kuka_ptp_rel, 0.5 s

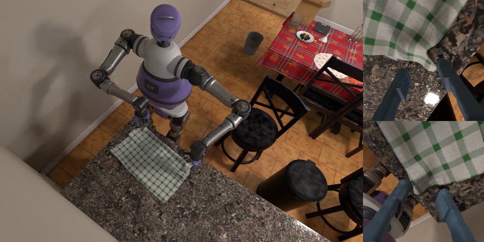R joints 74 -2 -86 90 -106 94 52, 382 93 45, 0 1 -100, 62 -78 0, 42. L joints 96 81 -108 100 89 -78 -32, 425 500 45, 0 0 -100, -78 -63 0, 42. Torso joints 295. Camera 927 593 1249, -50 -21 -84, -54 84 11

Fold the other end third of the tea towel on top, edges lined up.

R: PTP_REL {A1 4.45, A2 -0.04, A3 -0.14, A4 0.55, A5 4.75, A6 0.03, A7 -37.95}
L: PTP_REL {A1 4.01, A2 0.77, A3 0.09, A4 0.96, A5 1.03, A6 -3.65, A7 -38.65}
L: GRIP(42.6)
SET_torso({t1 0.9})
